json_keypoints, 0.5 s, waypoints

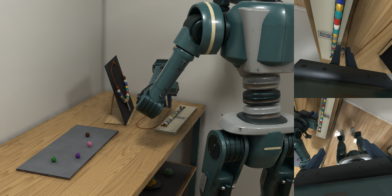R 284 49 361, 0 0 -100, 0 -100 0, 110. L 418 210 69, 33 -24 -91, 56 83 -2, 14. Base. Camera -1216 732 601, 93 -24 -28, -24 -97 4
{"right": {"points": [284.2, 49.1, 480.9, 284.4, 114.1, 360.8, 284.2, -15.9, 360.9]}, "left": {"points": [378.8, 238.7, 178.6, 427.7, 224.7, 68.5, 408.5, 196.1, 69.1]}, "base": [0.0, 0.0, 0.000]}

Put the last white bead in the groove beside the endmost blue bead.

{"right": {"points": [284.2, 48.9, 480.9, 284.3, 113.9, 360.9, 284.1, -16.1, 360.9]}, "left": {"points": [447.0, 153.9, 159.0, 505.5, 133.5, 54.9, 487.0, 106.6, 54.9]}, "base": [-0.1, 0.0, 0.000]}
